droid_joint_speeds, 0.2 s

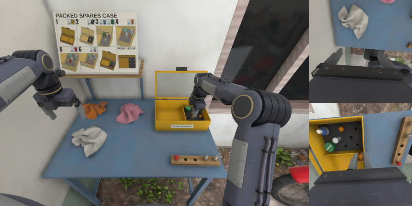R joints -8 43 -10 67 -14 72 94, 585 -229 150, 0 0 -100, -100 -2 0, 18. L joints -9 7 -15 83 -18 89 -6, 411 345 313, 0 0 -100, 1 -100 0, 110. Torso joints 475. Base. Head 0 41. Camera 57 1 697, 75 0 -66, 0 -100 0

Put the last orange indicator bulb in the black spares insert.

[0.11, 0.50, 0.02, -0.90, 0.07, 0.37, -0.14, 0.87, 0.00, 0.00, 0.00, 0.00, 0.00, 0.00, 0.00, 0.00, 0.000, 0.000, 0.000, 0.00, 0.00, 0.00]
